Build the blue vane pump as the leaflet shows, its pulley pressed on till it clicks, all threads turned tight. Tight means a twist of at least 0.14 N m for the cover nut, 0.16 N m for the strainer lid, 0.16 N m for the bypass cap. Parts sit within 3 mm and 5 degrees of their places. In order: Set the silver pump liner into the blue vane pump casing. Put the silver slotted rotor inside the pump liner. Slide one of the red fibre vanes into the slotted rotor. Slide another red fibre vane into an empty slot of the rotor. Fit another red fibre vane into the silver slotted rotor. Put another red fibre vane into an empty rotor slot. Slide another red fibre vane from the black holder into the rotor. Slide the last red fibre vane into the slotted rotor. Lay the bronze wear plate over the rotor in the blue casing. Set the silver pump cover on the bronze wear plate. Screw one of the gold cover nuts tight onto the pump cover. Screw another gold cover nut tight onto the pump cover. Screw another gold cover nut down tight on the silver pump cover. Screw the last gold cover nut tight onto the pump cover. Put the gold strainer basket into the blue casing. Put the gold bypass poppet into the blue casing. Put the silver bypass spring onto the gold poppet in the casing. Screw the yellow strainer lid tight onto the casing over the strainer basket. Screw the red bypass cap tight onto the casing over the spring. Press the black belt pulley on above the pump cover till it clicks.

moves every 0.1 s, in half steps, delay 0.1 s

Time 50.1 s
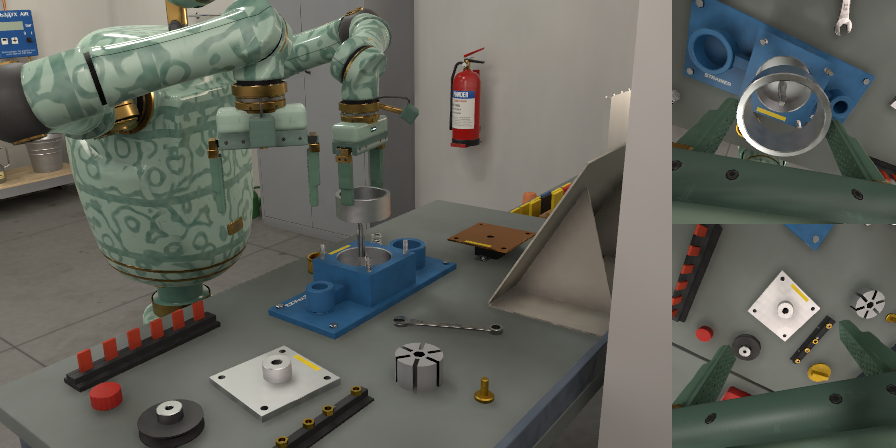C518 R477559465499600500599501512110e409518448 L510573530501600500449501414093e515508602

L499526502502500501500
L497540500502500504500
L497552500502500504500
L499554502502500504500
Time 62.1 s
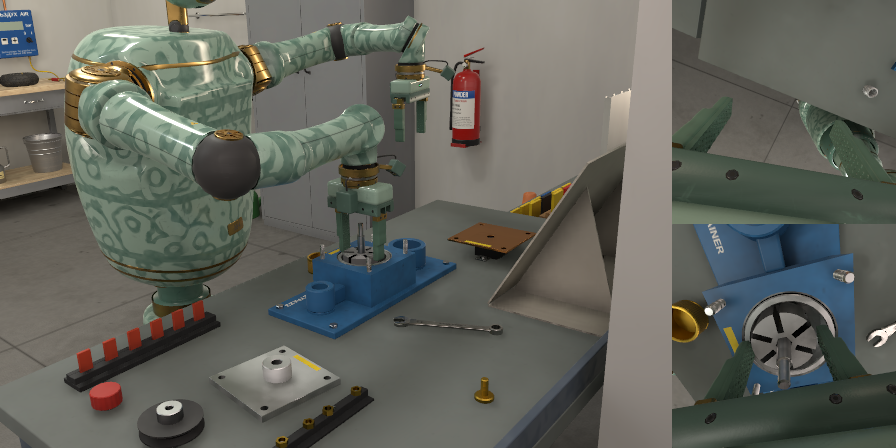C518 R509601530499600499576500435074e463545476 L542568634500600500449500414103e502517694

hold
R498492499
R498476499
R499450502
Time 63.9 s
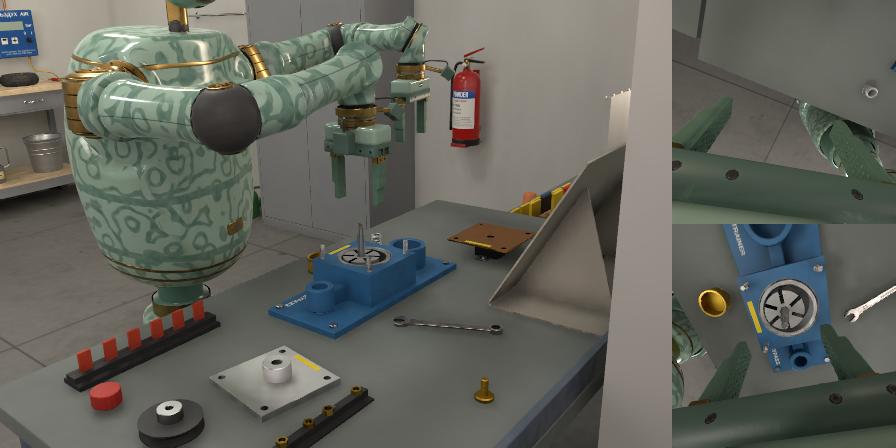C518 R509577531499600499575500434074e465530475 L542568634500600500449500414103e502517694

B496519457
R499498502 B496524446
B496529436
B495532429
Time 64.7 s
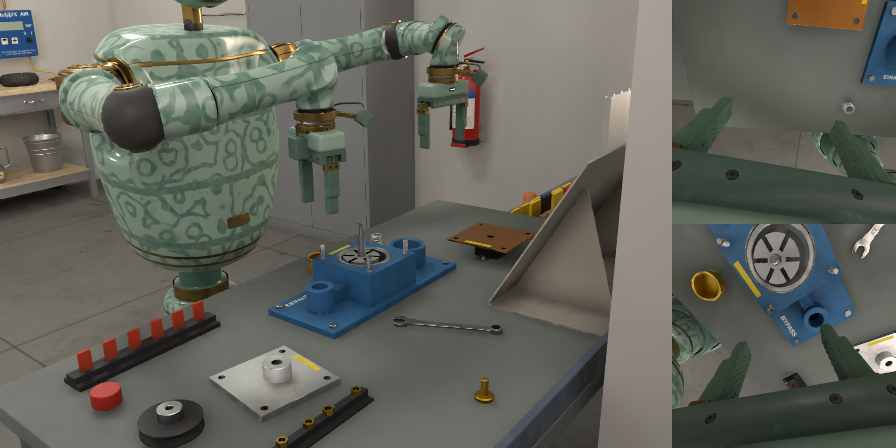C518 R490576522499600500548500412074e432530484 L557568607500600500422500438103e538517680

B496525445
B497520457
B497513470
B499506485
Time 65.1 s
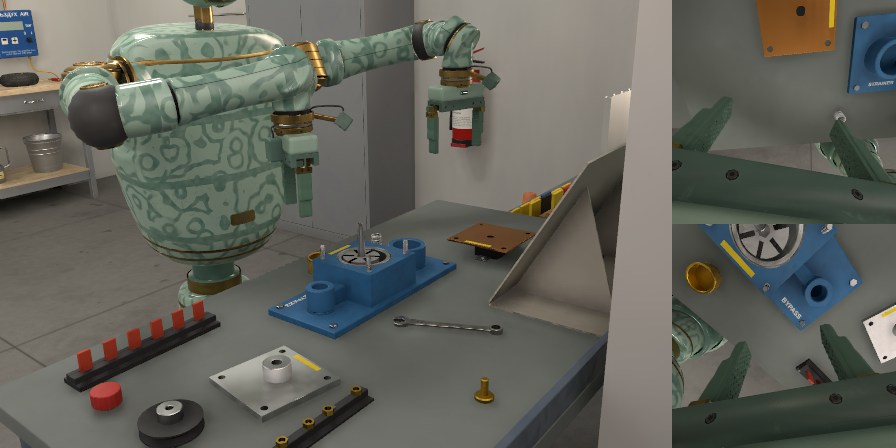C518 R482576521499600500534500406074e417530493 L561568595500600500413500450103e554517668

hold
hold
hold
hold
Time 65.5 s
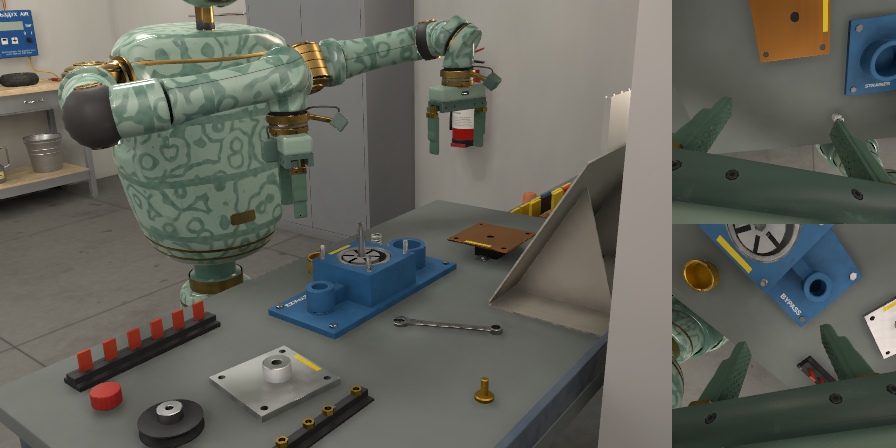C518 R481577520499600500533500405074e415530494 L561568593500600500413500451103e557517666

hold
hold
R485508493500494500500
R467518484500488500460
R444532471500480500460
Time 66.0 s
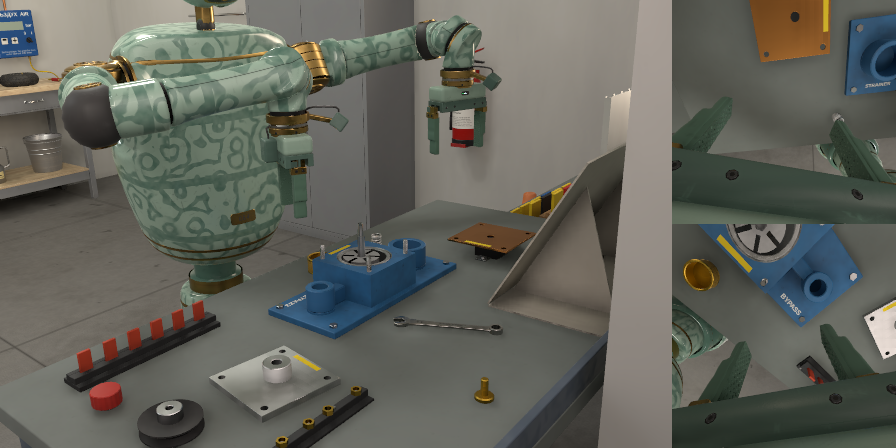C518 R480577520499600500534500406074e414530494 L561568593500600500413500451103e557517666

R425542462500472500460
R418546459500470500482
R417546460500470500500
R418546459500470500500
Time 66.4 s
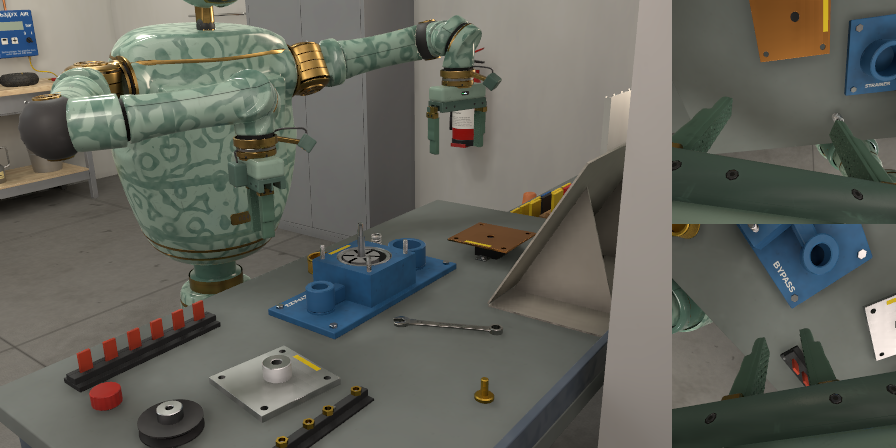C518 R466585513499600500551500414026e398533490 L561568593500600500413500451103e557517666

R420546460500470500500
R424544461499470502500
R429540465499474502500
R447530474500480500500
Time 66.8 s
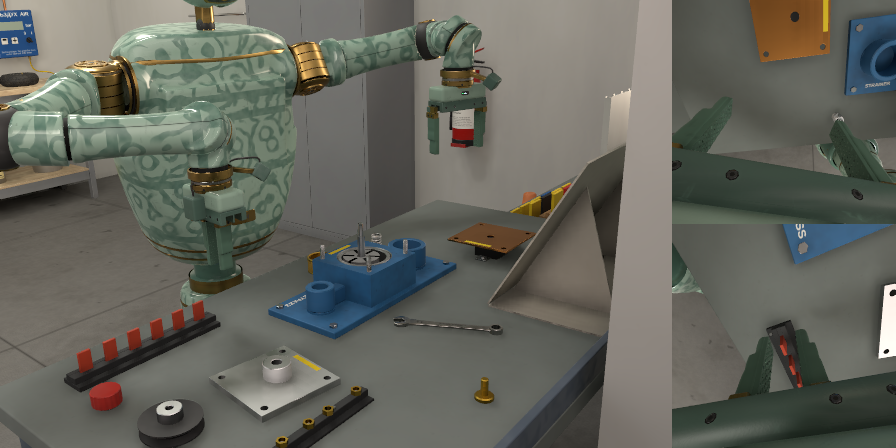C518 R449595504500600500569500427026e379535490 L561568593500600500413500451103e557517666

R467518484500488500500
R485508493
hold
hold
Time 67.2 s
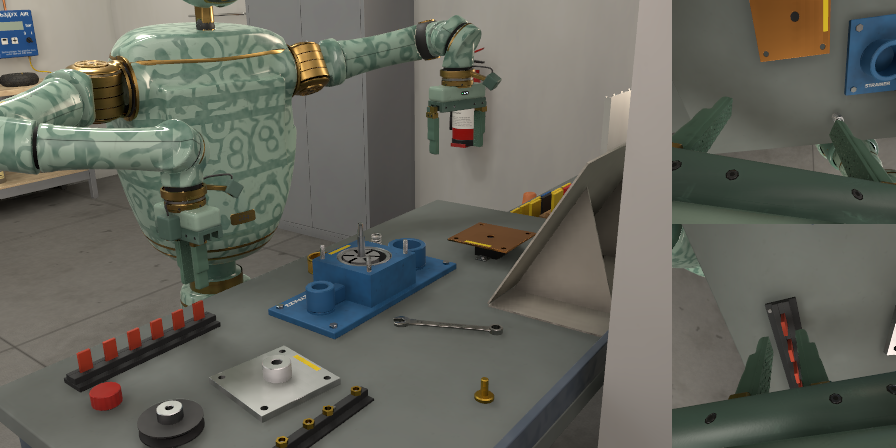C518 R441600500500600500576500435026e370536492 L561568593500600500413500451103e557517666

R500498500
R500500500
R500514500
R502530501500498500500
R500534500
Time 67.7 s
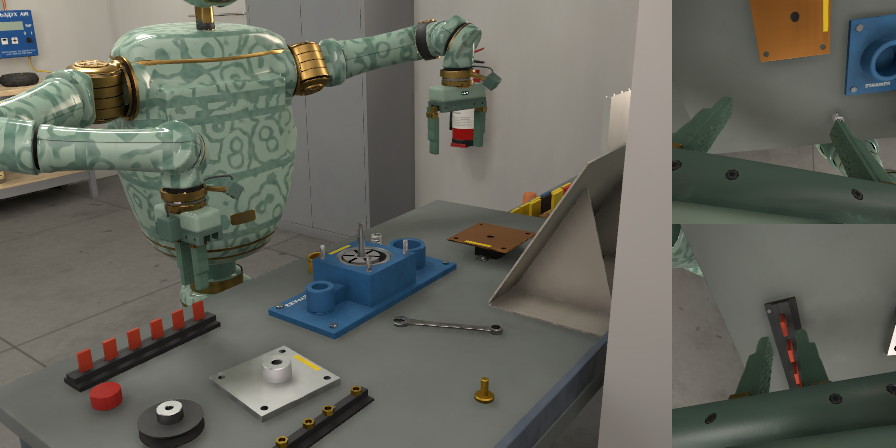C518 R441601500499600500576500434026e370537492 L561568593500600500413500451103e557517666

R500530500
R499522502
R500514500
hold
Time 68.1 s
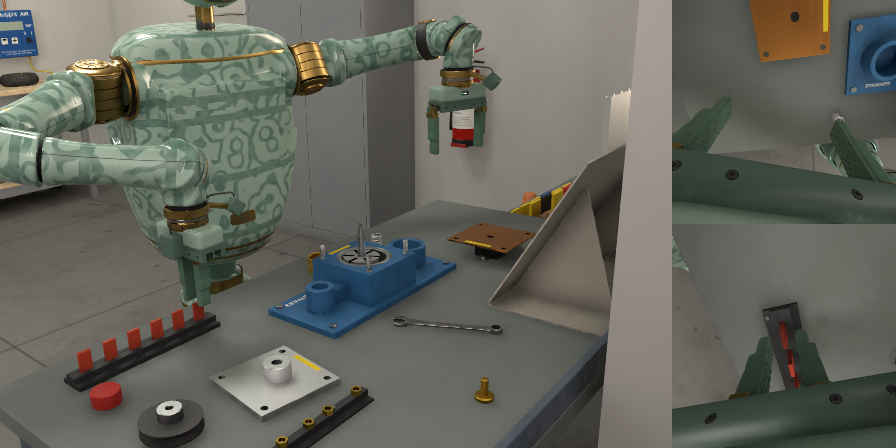C518 R441608500499600500576501435026e371540492 L561568593500600500413500451103e557517666

R499502502
R499500502500500500474
hold
hold
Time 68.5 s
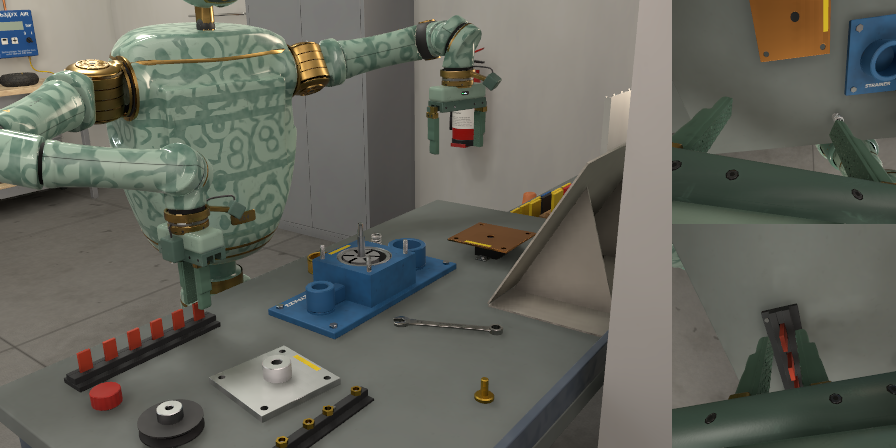C518 R441609500499600500576501435014e371540492 L561568593500600500413500451103e557517666

hold
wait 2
R500484500
R500466500
R505448504
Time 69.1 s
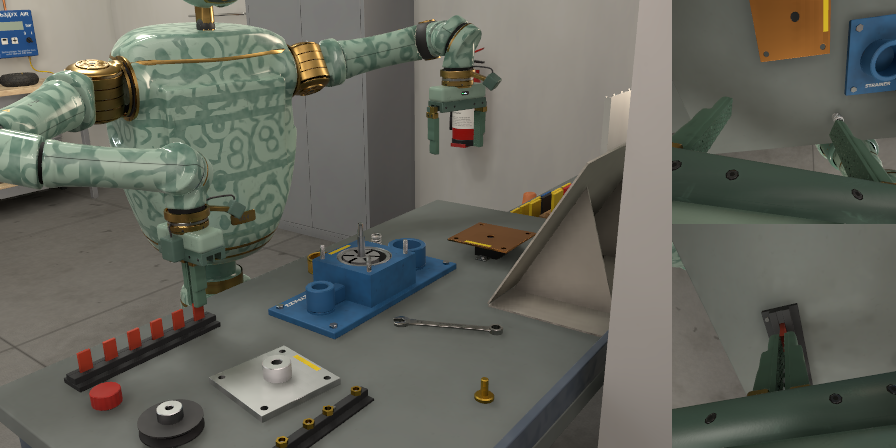C518 R441608500499600500576501435004e371540492 L561568593500600500413500451103e557517666

R517436508
R542440518
R566452529
R584460535
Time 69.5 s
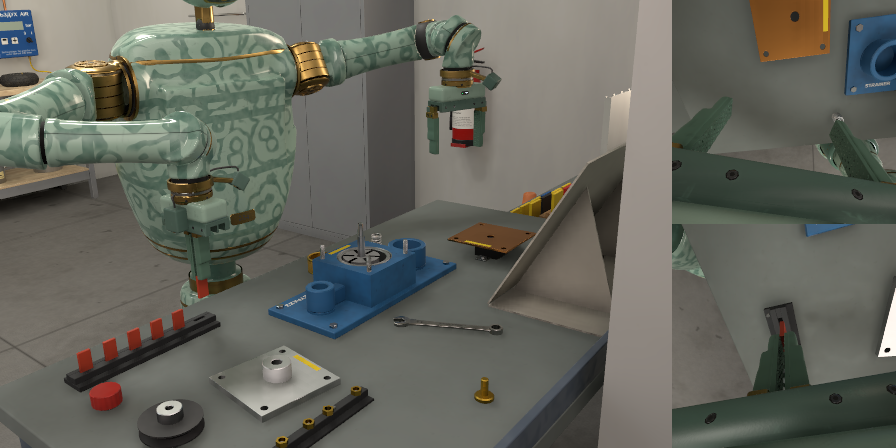C518 R445596502499600500576500435004e375535491 L561568593500600500413500451103e557517666

R592464538
R596466539
R595466541
R596466539
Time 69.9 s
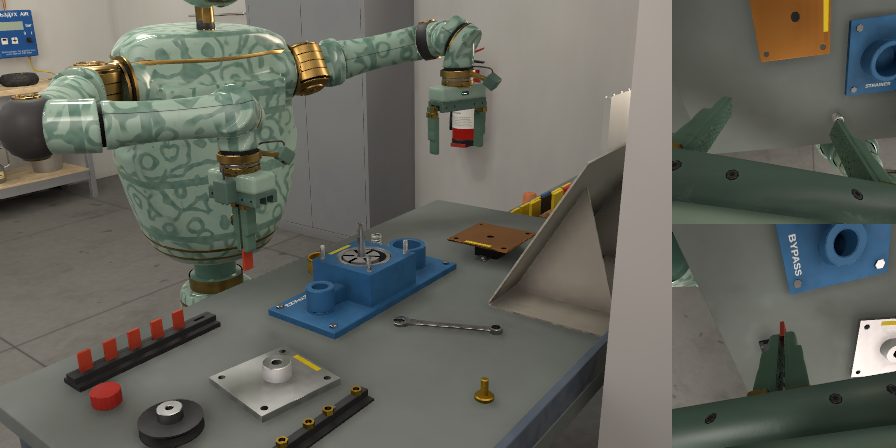C518 R464588509499600500576501435004e396532490 L561568593500600500413500451103e557517666

R598466541e600490525
R595466541
R595466541
R592466538
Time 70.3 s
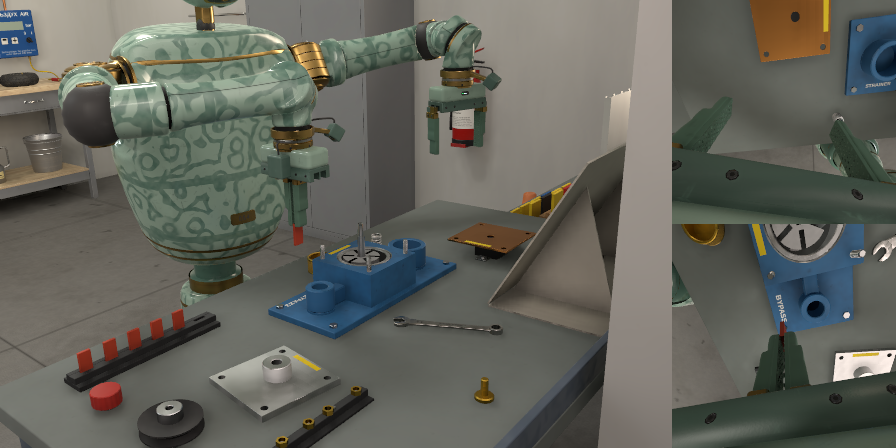C518 R482582517499600500576501435004e417529495 L561568593500600500413500451103e557517666

R584470535
R562478525
R539486515
R518492506
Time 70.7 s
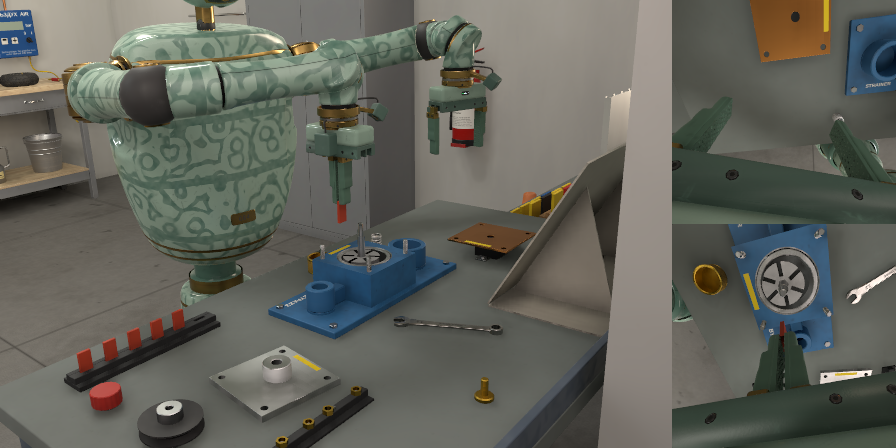C518 R502575525499600499576501435004e434524504 L561568593500600500413500451103e557517666

hold
hold
hold
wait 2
R498500499
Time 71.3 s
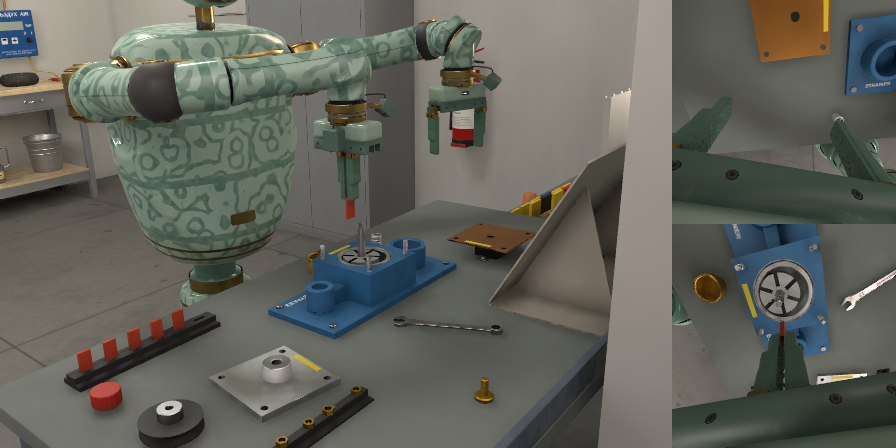C518 R504574526499600499576500435004e436523506 L561568593500600500413500451103e557517666

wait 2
R499500502
hold
R499502502
R499512502
R499526502
R498542499
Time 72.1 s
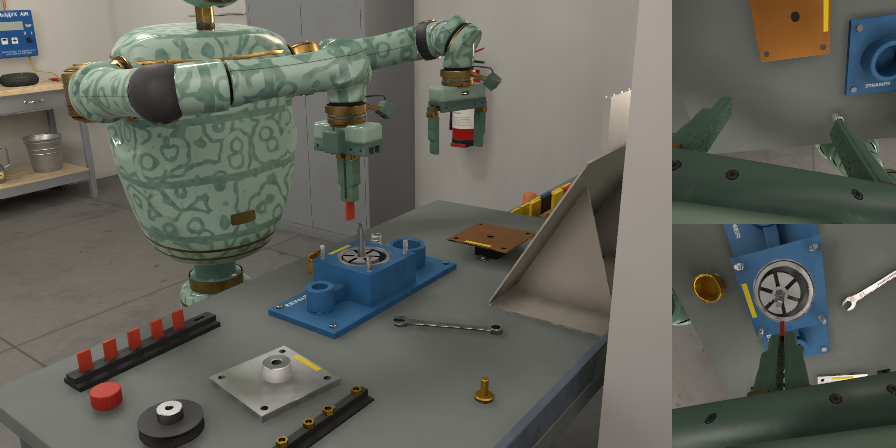C518 R504575526499600499576500435004e436524505 L561568593500600500413500451103e557517666

R498556499
R500562500
R499558502e499544502
R499548502
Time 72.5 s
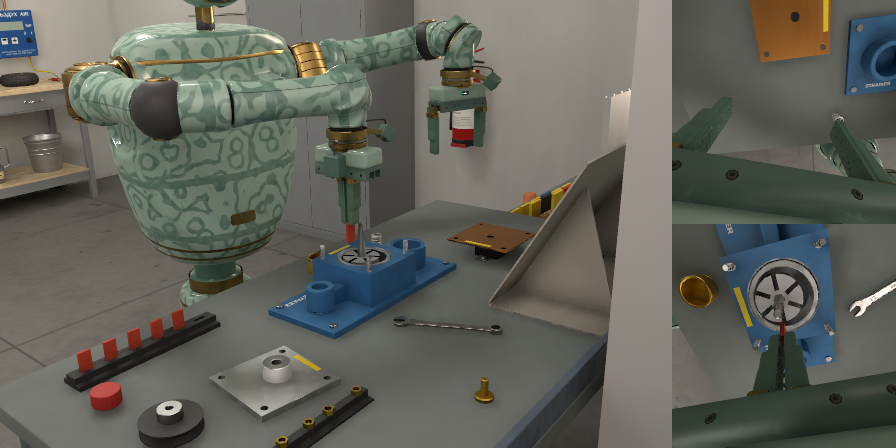C518 R504586525499600499576500435004e436530505 L561568593500600500413500451103e557517666

R499538502
R500532500
R500530500
R500528500
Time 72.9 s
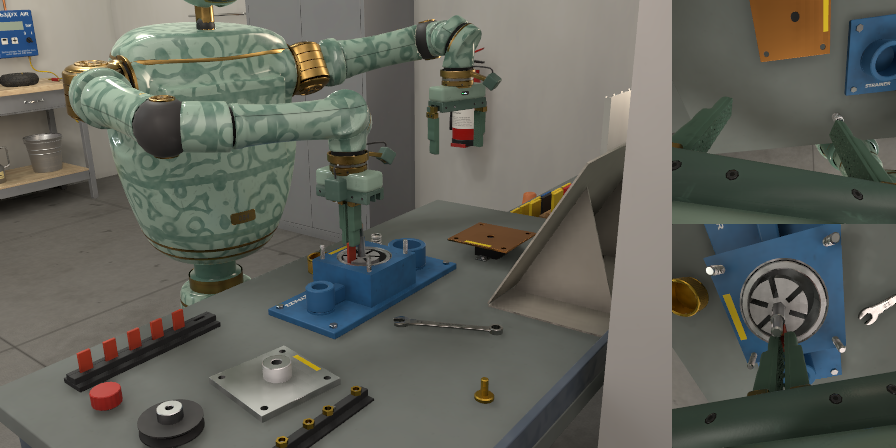C518 R504595526499600499576500435004e436537506 L561568593500600500413500451103e557517666

R499526502
R499518502
R500510500
hold
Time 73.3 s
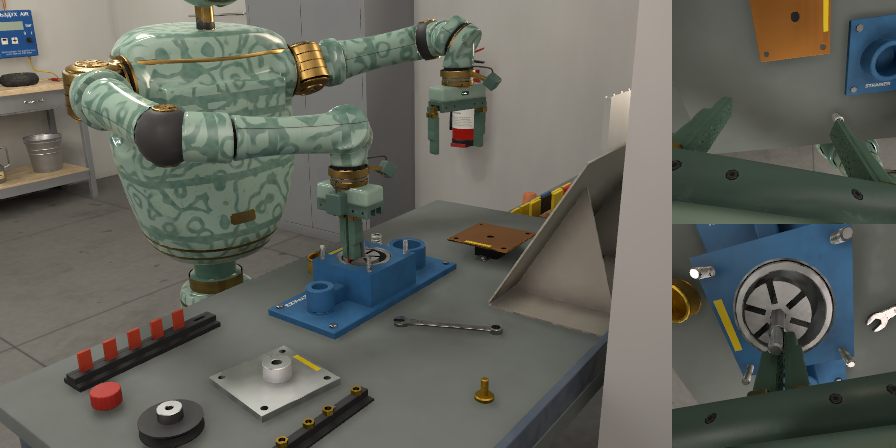C518 R504601526499600499576500435004e436540506 L561568593500600500413500451103e557517666

hold
hold
R497500500500502500510
hold
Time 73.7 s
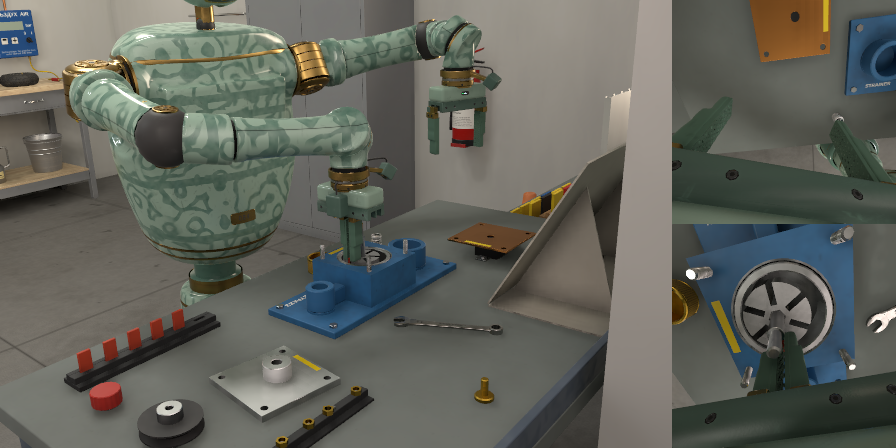C518 R504602525499600499576500435004e436540506 L561568593500600500413500451103e557517666

hold
hold
R499488502
R499468502
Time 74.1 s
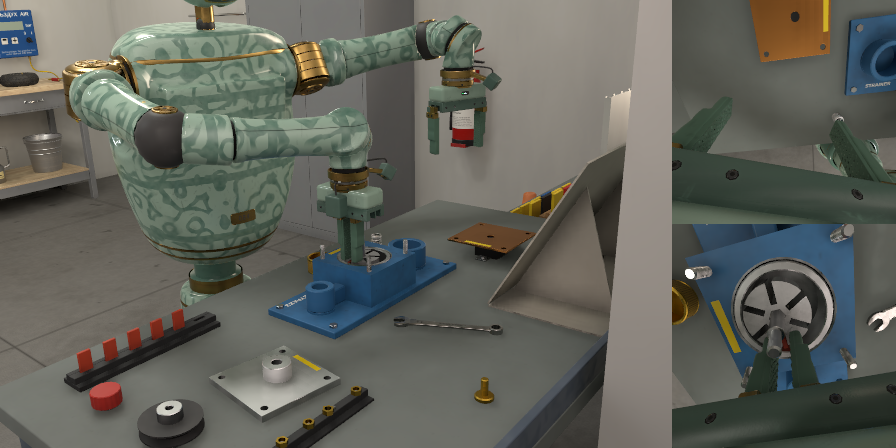C518 R504602525499600499576500435014e436541506 L561568593500600500413500451103e557517666

R498444499
R494424495
R477428490
R455452480
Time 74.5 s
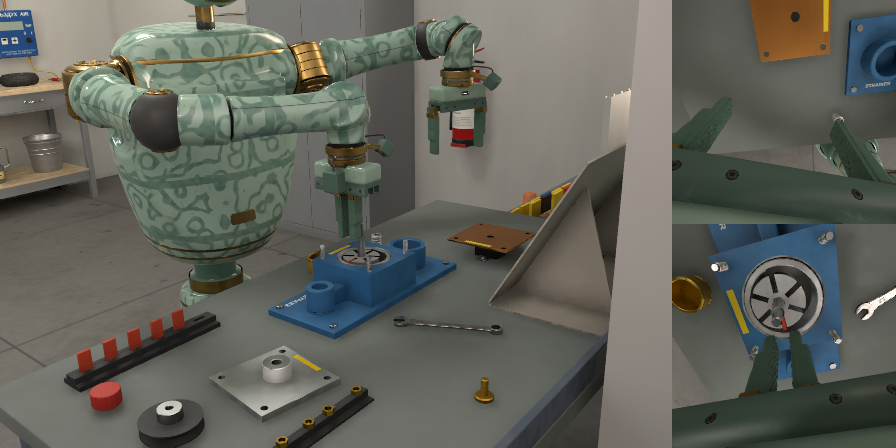C518 R503589525500600499576500434014e435534505 L561568593500600500413500451103e557517666

R433484468500500500512e437498461
R415508459
R408520456
R403522455
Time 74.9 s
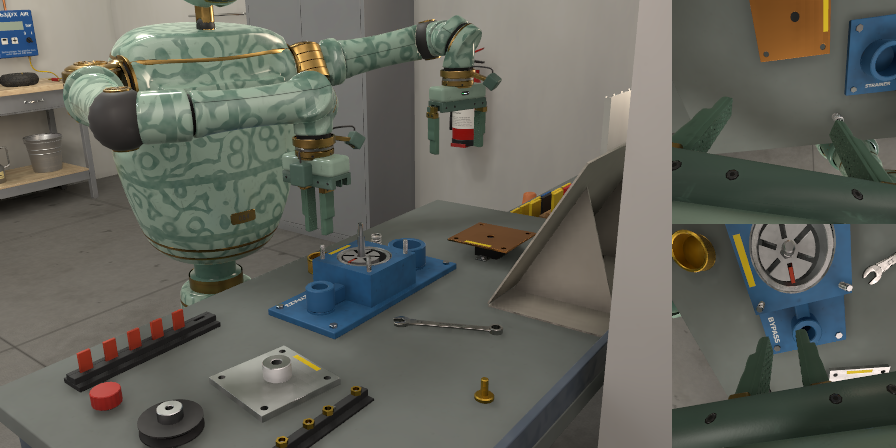C518 R488587518500600499575499434026e423532497 L561568593500600500413500451103e557517666

R405524456
R405524456
R404524453
R404522453
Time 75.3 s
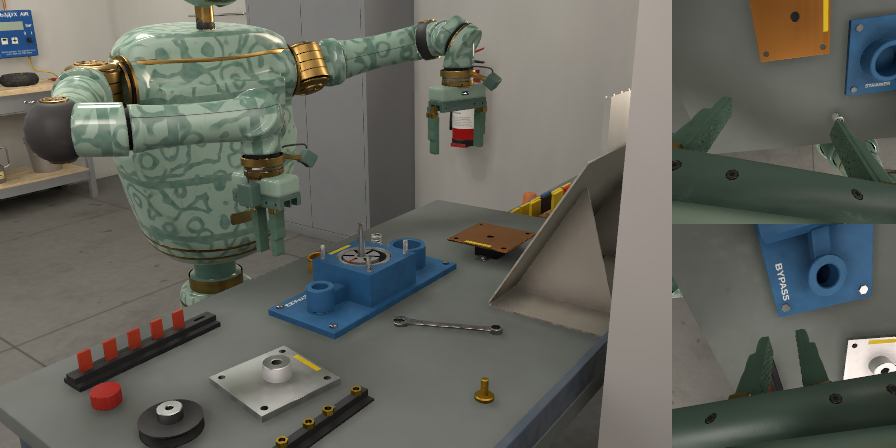C518 R468592509500600499576500435026e402534491 L561568593500600500413500451103e557517666

R406522455
R405524456
R408522456
R414520458
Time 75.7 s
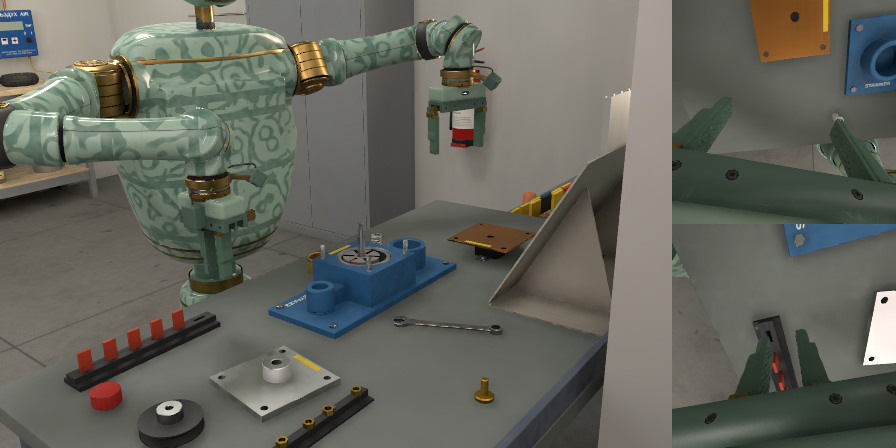C518 R448597499500600500576500434026e380535490 L561568593500600500413500451103e557517666

R427516466
R450512479
R473506489
R489502494
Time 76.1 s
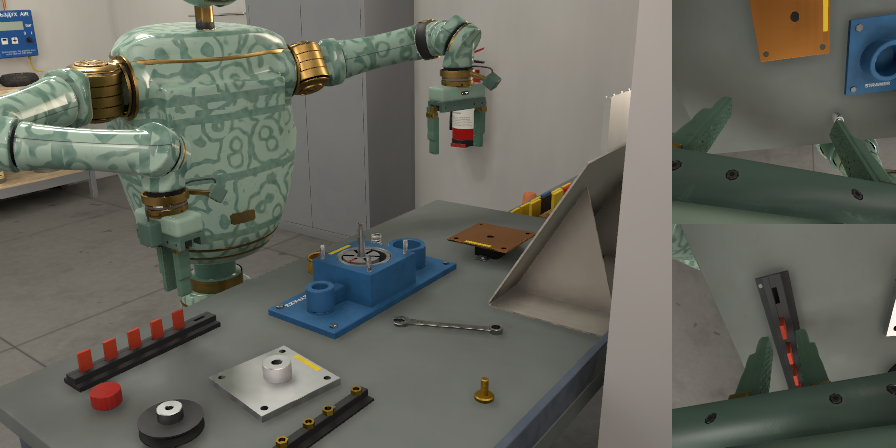C518 R435600493500600500576500435026e364535493 L561568593500600500413500451103e557517666

hold
hold
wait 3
R502498501
hold
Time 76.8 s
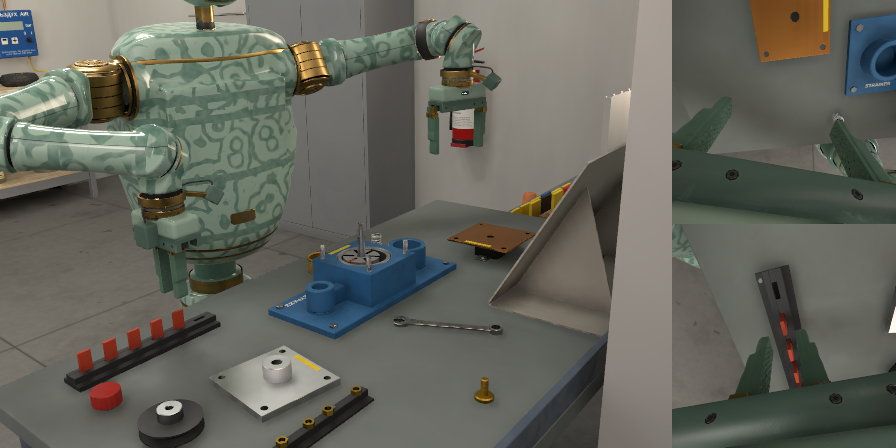C518 R434600493499600500576500434026e363535494 L561568593500600500413500451103e557517666

hold
hold
R500516500
R499530502502498501500
R499536502
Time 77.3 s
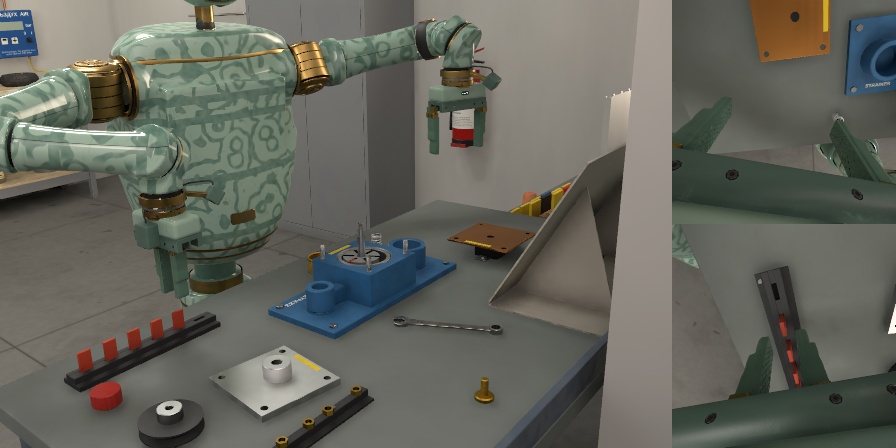C518 R435601493499600500576500434026e364535494 L561568593500600500413500451103e557517666

R499532502
R499522502
R499514502
R500506500
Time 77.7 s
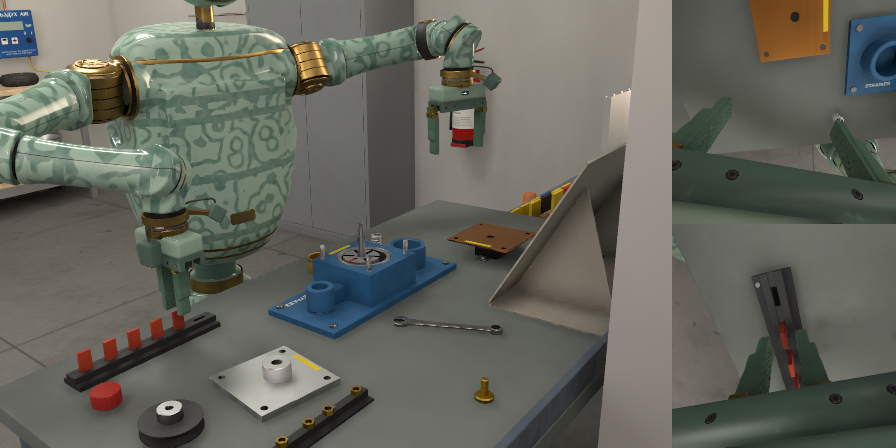C518 R434608493499600501576501435026e365538494 L561568593500600500413500451103e557517666

hold
hold
R500498500498500499474
hold
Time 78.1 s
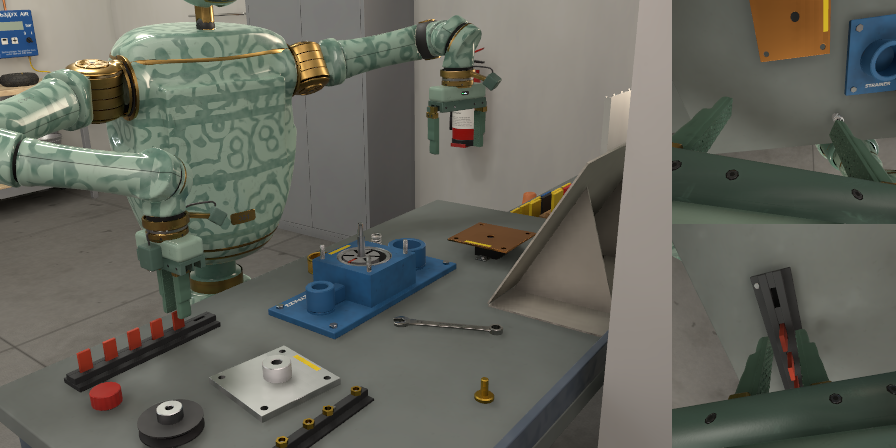C518 R434609493499600501576501435026e365538494 L561568593500600500413500451103e557517666

R499500502500500500500
hold
hold
hold
R500484500
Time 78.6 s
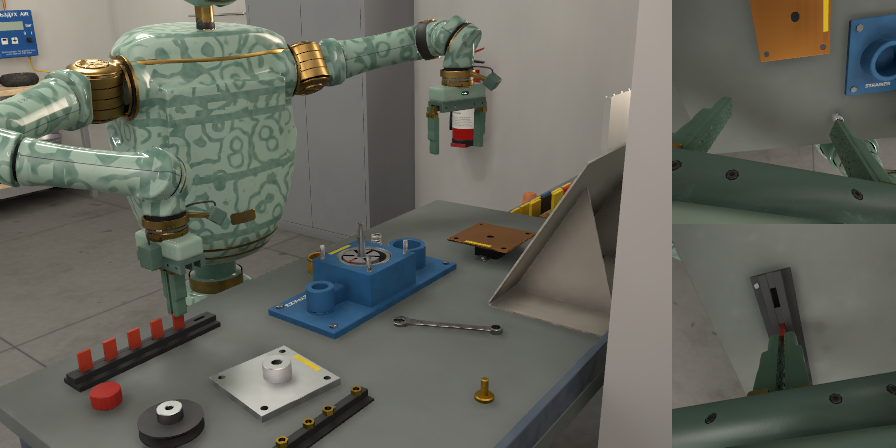C518 R434608493499600500576501435004e365538494 L561568593500600500413500451103e557517666

R500464500
R506446505
R519436512
R544440524
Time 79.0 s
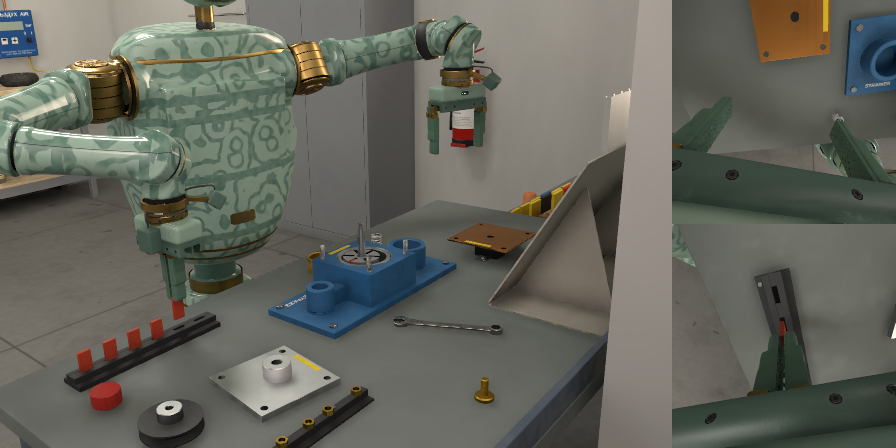C518 R435602493499600500576501435004e364536493 L561568593500600500413500451103e557517666

R569452538
R586462549
R592466551
R593468553
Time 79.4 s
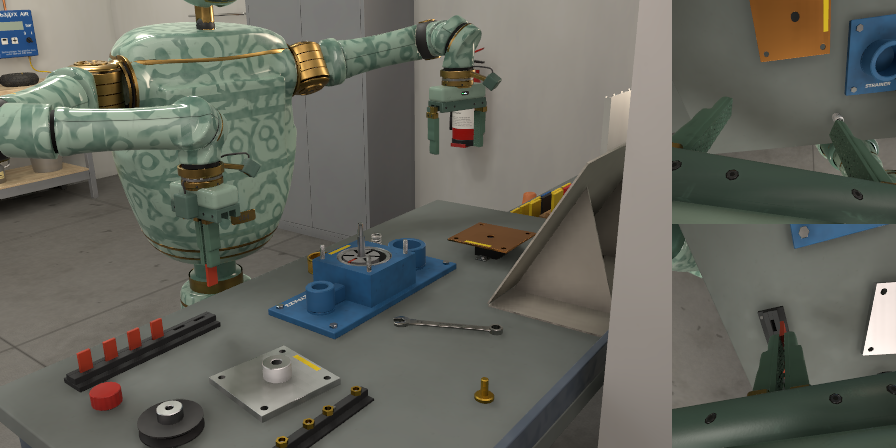C518 R450591501499600500576501435004e378532490 L561568593500600500413500451103e557517666

R595468554
R595466554
R595466554e606492517
R595468554
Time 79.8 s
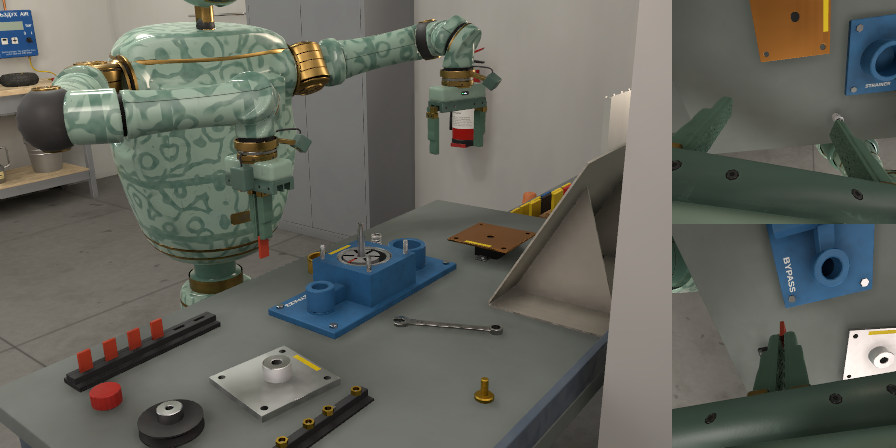C518 R471584512498600500576501435004e400530490 L561568593500600500413500451103e557517666

R595468554
R593466553
R593468553
R595472554
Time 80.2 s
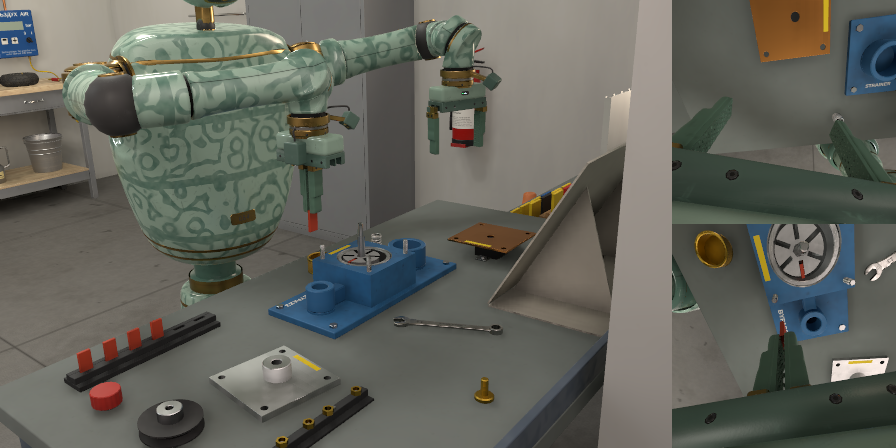C518 R491577523498600500576501435004e422526497 L561568593500600500413500451103e557517666

R593478553
R583490547
R567500537e562506554
R538504520
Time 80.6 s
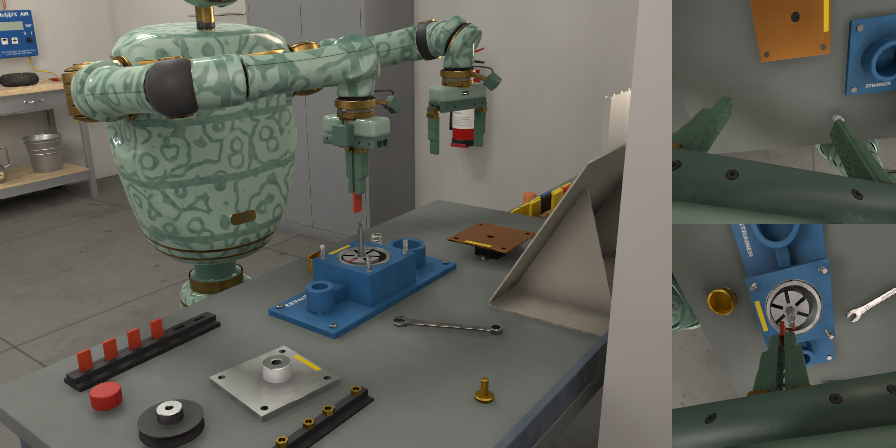C518 R510574534498600500576501435004e441522510 L561568593500600500413500451103e557517666

R514502505
hold
R498500499500502500500
hold
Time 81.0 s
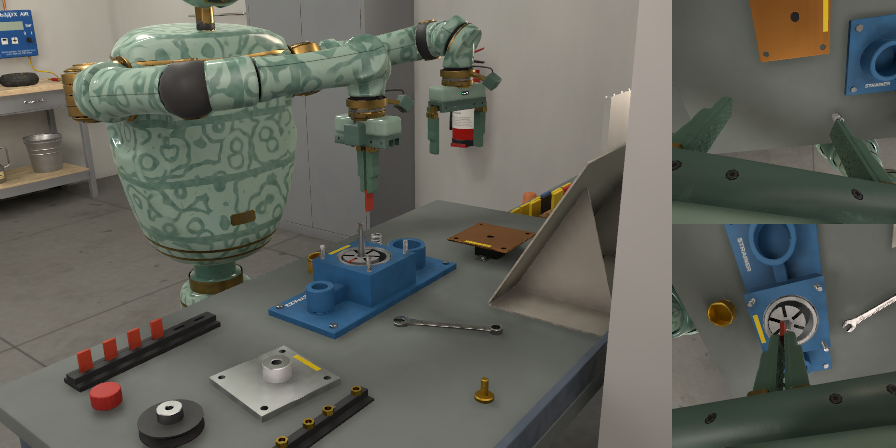C518 R513574535499600500576500435004e445524514 L561568593500600500413500451103e557517666

hold
hold
hold
R496498499
hold
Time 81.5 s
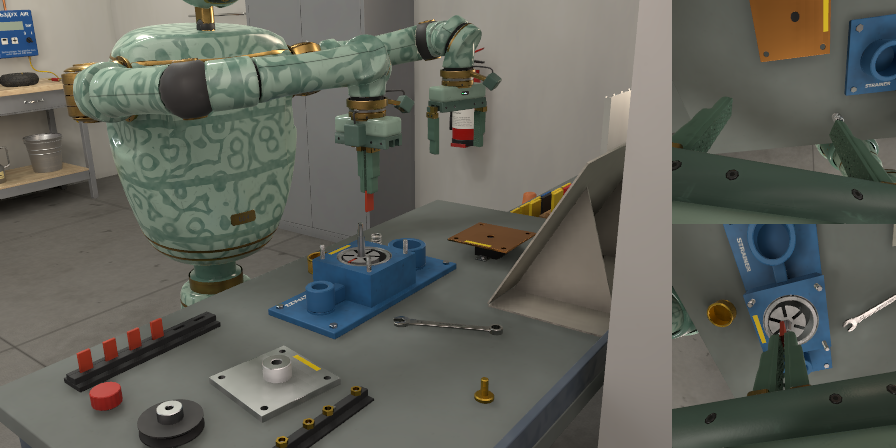C518 R513574535499600499575500434004e445524514 L561568593500600500413500451103e557517666

hold
hold
R500512500
R500528500
